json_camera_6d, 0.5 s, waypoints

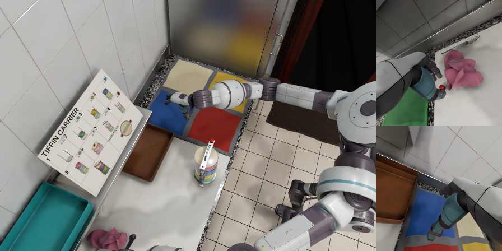R -59 -84 1637, -11 44 89, -76 -62 21, 119, tips 21 -14 152, 30 130 154, 6 130 155. L -347 599 1353, 0 50 86, 99 10 -6, 38, tips 21 -29 154, 30 -87 155, 5 -88 154. Base. Camera 1519, 0 -51 -86
{"right": {"position": [-0.059, -0.084, 1.637], "rotation": [-0.643, 0.656, -0.395, -0.759, -0.616, 0.211], "gripper": 0.119, "thumb": [0.021, -0.014, 0.152], "index": [0.030, 0.130, 0.154], "middle": [0.006, 0.130, 0.155]}, "left": {"position": [-0.347, 0.599, 1.353], "rotation": [0.118, -0.857, 0.501, 0.993, 0.101, -0.060], "gripper": 0.038, "thumb": [0.021, -0.029, 0.154], "index": [0.030, -0.087, 0.155], "middle": [0.005, -0.088, 0.154]}, "base": [0.000, 0.000, 0.000]}

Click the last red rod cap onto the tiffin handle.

{"right": {"position": [-0.059, -0.084, 1.637], "rotation": [-0.643, 0.656, -0.395, -0.759, -0.616, 0.211], "gripper": 0.119, "thumb": [0.021, -0.014, 0.152], "index": [0.030, 0.130, 0.154], "middle": [0.006, 0.130, 0.155]}, "left": {"position": [-0.346, 0.607, 1.365], "rotation": [0.118, -0.857, 0.501, 0.993, 0.101, -0.060], "gripper": 0.038, "thumb": [0.021, -0.029, 0.154], "index": [0.030, -0.087, 0.155], "middle": [0.005, -0.088, 0.154]}, "base": [0.000, 0.000, 0.000]}
